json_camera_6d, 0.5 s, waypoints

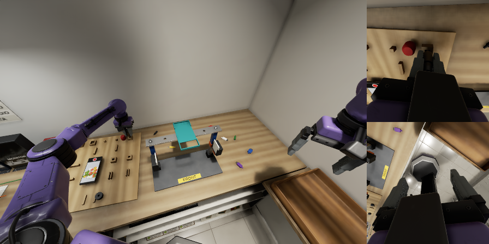R 363 102 368, 0 72 69, 84 38 -40, 94. L -344 72 829, 0 72 69, 100 -3 3, 21. Base. Camera 683, 0 -73 -69
{"right": {"position": [0.363, 0.102, 0.368], "rotation": [0.550, -0.577, 0.604, 0.835, 0.377, -0.400], "gripper": 0.094}, "left": {"position": [-0.344, 0.072, 0.829], "rotation": [-0.048, -0.691, 0.722, 0.999, -0.034, 0.034], "gripper": 0.021}, "base": [0.000, 0.000, 0.000]}

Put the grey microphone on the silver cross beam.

{"right": {"position": [0.363, 0.102, 0.367], "rotation": [0.550, -0.577, 0.604, 0.835, 0.378, -0.399], "gripper": 0.094}, "left": {"position": [-0.196, 0.006, 0.701], "rotation": [-0.064, -0.685, 0.726, 0.998, -0.043, 0.047], "gripper": 0.000}, "base": [0.000, 0.000, 0.000]}
